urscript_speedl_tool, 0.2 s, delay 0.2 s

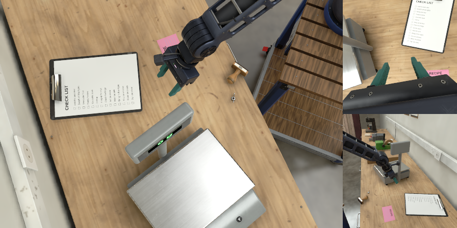R -5 1039 376, -39 89 -23, -51 0 86, 60. Camera 2115, 1 97 26, 100 -1 0

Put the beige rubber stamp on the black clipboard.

speedl(in_tool([-0.224, -0.046, -0.025, 0.08, -0.03, -0.18]), a=5)
rq_move(117)
